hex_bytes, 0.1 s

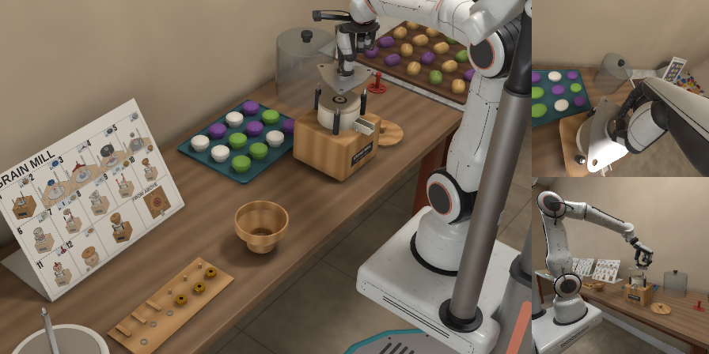R 212 1015 1682, 0 100 -7, -3 7 100, 0, tips 25 55 154, 26 77 156, 9 64 89, -14 61 79, -31 59 72. Base. Camera 1275, 1 63 78, 100 -1 0

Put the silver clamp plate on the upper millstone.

8167F786F800808800FFF800800800800800800800800800800800800800800800800800800
